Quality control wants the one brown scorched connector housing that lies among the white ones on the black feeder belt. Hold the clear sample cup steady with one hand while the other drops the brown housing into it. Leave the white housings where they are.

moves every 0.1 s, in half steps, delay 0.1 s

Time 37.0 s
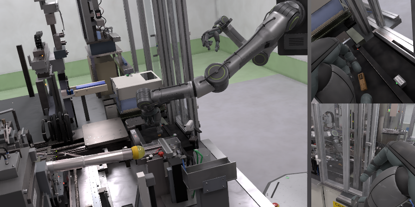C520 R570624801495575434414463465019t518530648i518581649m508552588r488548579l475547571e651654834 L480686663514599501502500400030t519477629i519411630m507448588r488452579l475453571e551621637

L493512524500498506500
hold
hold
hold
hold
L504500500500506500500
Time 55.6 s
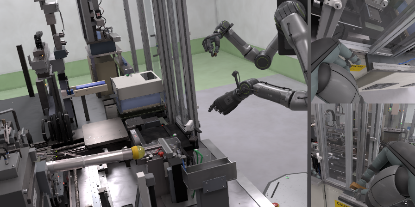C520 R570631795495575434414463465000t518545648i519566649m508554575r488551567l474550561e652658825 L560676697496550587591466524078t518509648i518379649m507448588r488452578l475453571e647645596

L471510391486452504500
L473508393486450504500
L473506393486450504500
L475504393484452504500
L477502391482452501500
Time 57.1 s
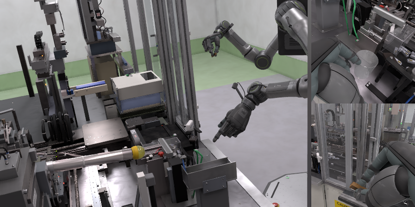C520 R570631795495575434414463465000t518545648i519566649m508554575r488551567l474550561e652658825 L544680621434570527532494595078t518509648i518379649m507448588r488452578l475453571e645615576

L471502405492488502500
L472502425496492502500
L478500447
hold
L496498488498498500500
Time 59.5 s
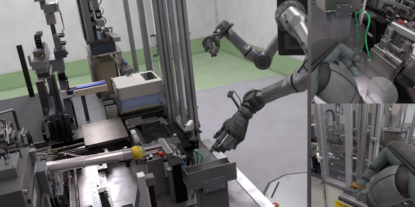C520 R570631795495575434414463465000t518544648i519566649m508554575r488551567l474550561e652658825 L537681600431570517523500597107t518512647i525378649m505396648r484408645l471426627e636602572

Li500499500r501490498l500484494
Ll500491495
hold
L496504502t500493501i500503500m500503500r500505500l500504502
L482518507t500491501i500505500m500507500r500509500
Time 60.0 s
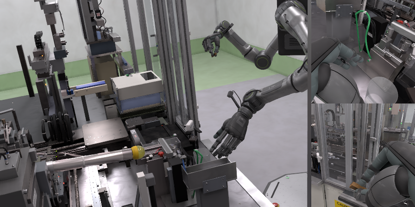C520 R570631795495575434414463465000t518544648i519566649m508554575r488551567l474550561e652658825 L537681600431570516523500597114t518513647i525377649m505376649r485375645l467381624e636602572

L464534511t500492501i500503500m500510500r500511500
L452548515t500495500i500499499m500505500r500505500
L447552516i500496498m500504500r500503500
L449552516i500495498m500503500
L456544515t500499500i500491498m500500499
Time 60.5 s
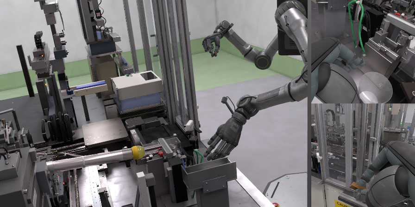C520 R570631795495575434414463465000t518544648i519566649m508554575r488551567l474550561e652658825 L529688602431570517523500597098t518502648i525388652m505385649r485386645l467386627e636615577

L466536511t500494501i500494499m500501500
L476524507t499500500i501494498
L488512506i500500499
Li500502499
Lt500501500i500503500
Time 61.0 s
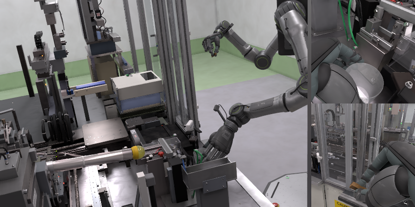C520 R570631795495575434414463465000t518544648i519566649m508554575r488551567l474550561e652658825 L522696605431570517523500597098t518500648i525382650m505387649r485386645l467386627e633627583

Li500504500
Lt500498500i501500500
L502498500t500499500i500499500m500501500r500501500l500501500
Lt500497500i500502500m500504500r500505500l500504502
Lt500494500i500507500m500508500r500508500l500506502
Lt500491500i500510500m500510500r500510500l500508502
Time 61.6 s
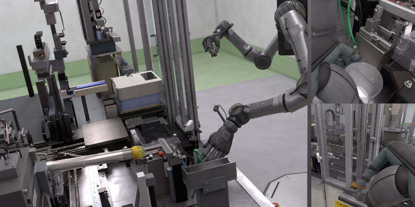C520 R570631795495575434414463465000t518544648i519566649m508554575r488551567l474550561e652658825 L522696605431570517523500597095t518499648i525385650m505388649r485388645l467388627e633628583

Lt500489500i500510500m500511500r500511500l500510502
Lt500489500i500510500m500511500r500511500l500510501
Lt500490500i500510500m500511500r500511500l500510500
Lt500491500i500510500m500511500r500511500l500510500
Lt500503500i500511500m500499500r500511500l500510500
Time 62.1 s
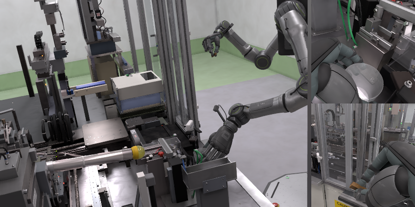C520 R570631795495575434414463465000t518544648i519566649m508554575r488551567l474550561e652658825 L522696605431570517523500597066t518486648i525401650m505404649r485405645l467403630e633628583

Li500511500r500499500l500505500
Lt500496499i500500499m500502499r500501500l500499500
Lt500486499i500499499m500505499
Rt503513496i503485494 Lt501480498i500501499m500507499
Lt500485499i500505500m500505499
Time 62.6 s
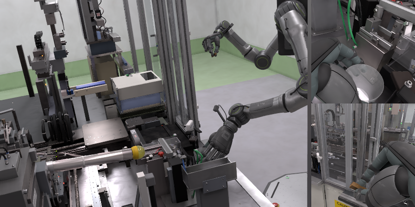C520 R570631795495575434414463465000t518544648i519566649m508554575r488551567l474550561e652658825 L522696605431570516523500597063t518487648i525407649m505406649r485410645l467410630e633628583

Lt500486499i500507500m500507499r500503499l500502500
hold
hold
Lt499486499
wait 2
R502496500 L514486496
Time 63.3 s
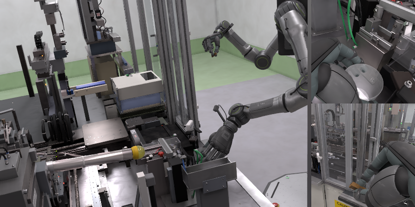C520 R570631795495575434414463465000t519544648i520565649m508554575r488551567l474550561e652658825 L522696605431570516523500597060t519485648i525408649m505406649r485410645l467411630e633628583

R500494498500500498500 L526474491500504500500
R500492498498502498500 L548464491500508500500
R500490498 L568460500500516500500
R500490498498502498500 L585462521500524500500
R500490498498500498500 L597462541502532500500
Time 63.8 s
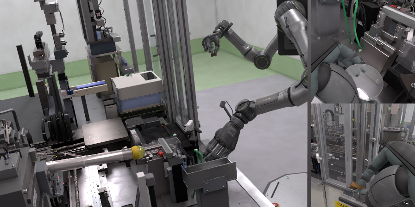C520 R569630794495575433413464466000t519544648i520565649m508554575r488551567l474550561e652658825 L530691604432571520528500596060t519485648i525408649m504406649r485410645l467411630e637619578

R498490498496500496500 L594466569502540500500
R498488498496502496500 L585470587502544500500
R496486496496502496500 L571474604502548500500
R496486496496502496500 L557478614502548502500
R496486494496502496500 L542478621502550502500
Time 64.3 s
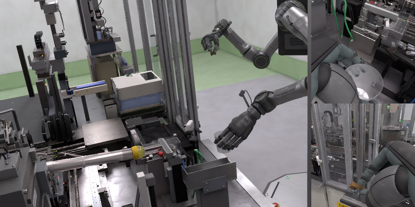C520 R568627794497573432412466467000t519544648i520565649m508554575r488551567l474550561e650657825 L548685621441571539555499583060t519485648i525408650m504406649r485410645l467411630e650608574

R496484496496502496500 L532480625502550502500
R496484496496502496500 L524480627502550500500
R494482496496502494500 L518480629504548500500
R494482494494504494500 L512480630502548500500
R494482494494504494500 L506480632502550500500
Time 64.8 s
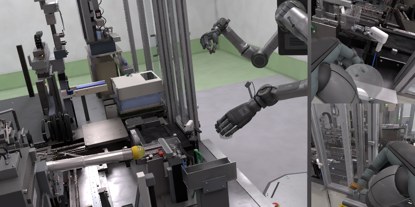C520 R567624792499571430410468469000t519544648i520565649m508554575r488551567l474550561e647655825 L555681648458570558580499560060t519485648i525408650m504406649r485410645l467411630e655613576

R494482494494504494500 L502480634502550500500
R494482494496502494500 L500478634502550500500
R494482494496502494500 L498476634502550500500t498486499i499506499m501507499r501502500
R496482496496502496500 L498476632502550500500
R496482496494502496500 L498474632502550500500
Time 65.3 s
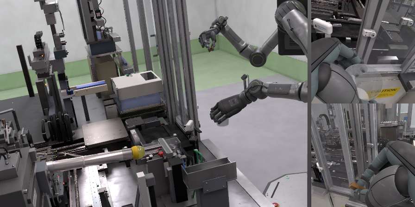C520 R565621791501569427408471472000t519544648i520565649m508554575r488551567l474550561e644653825 L556677676481569569596499528060t518485648i525408649m505406649r485410645l467411630e650627583

R496484496494502496500 L498472634502550500500
R496484496496502496500 L500468636502550500500
R498486496496502496500 L500466636502550500500
R498486496496502496500 L502462636502548500500
R498488496496502496500 L504458636502548500500
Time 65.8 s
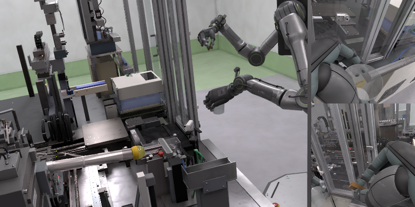C520 R563618790502566425407474475000t519544648i520565649m508554575r488551567l474550561e642651825 L557672705506568573600499493060t517485648i525408649m505406649r485410645l467411630e636645596

R498488496 L508454636502546500500
R500488496498502498500 L510452636500544500500
R500490498498502498500 L512448634500542500500
R500490498496500498500 L514444634500538500500
R502494500498500498500 L514438632502534500500t501486499
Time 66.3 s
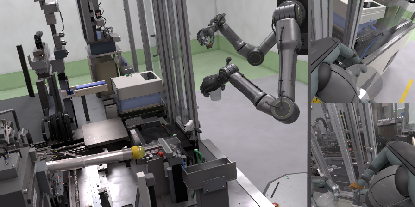C520 R562616789502565424406476476000t519544648i520565649m508554575r488551567l474550561e641650824 L559663732528568568593499463060t517485648i525408649m505406649r485410645l467411630e618663622

L514436630502532500500
L514434628500528500500
L514432624500526500500
L512428624500522500500
L510424620500520500500
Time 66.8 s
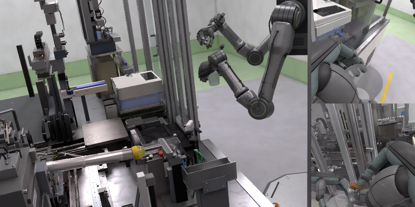C520 R562615789503564423406476476000t519544648i520565649m508554575r488551567l474550561e640650824 L562650759542567561583499444060t518485648i525408649m505407649r485410645l467411630e603672660

L507422614500516502500
L505422606500514502500
L505426590500512502500
L504432572500508500500
L502440550
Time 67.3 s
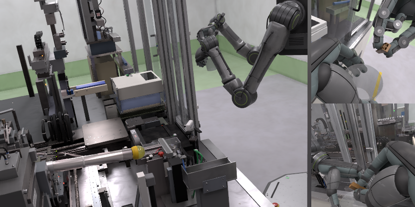C520 R562615789503564423406476476000t519544648i520565649m508554575r488551567l474550561e640650824 L563634782548568555576499435060t518485648i525408649m505407649r485410645l467411630e591668694

L501450530502502500500
L502466514
Rt503514496i502487495 L502484504
hold
R502498498
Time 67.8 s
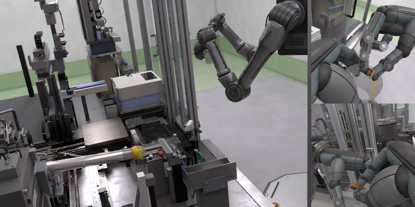C520 R562615789503564423406476476000t519544648i520565649m508554575r488551567l474550561e640650824 L563627788549567555575500434060t518485648i525408649m505407649r485410645l467411630e586662704

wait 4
L502498498
hold
hold
Rt501507498i500493498
Rt500501500i500499500
Rt500499500i500501500
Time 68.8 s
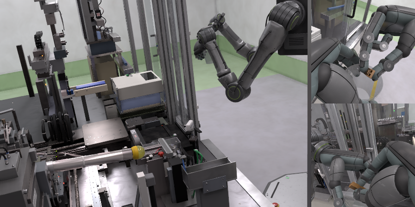C520 R562615789503564423406476476000t519544648i520566650m508554575r488551567l474550561e640650824 L563627788549567555575500434060t518485648i525408649m505407649r485410645l467411630e586662704

hold
Rt500499499i500501499
Rt500499500
Rt501495500i500505500m500500501r500500501
Rt500493500i499508500m500501504r500500504l500500503
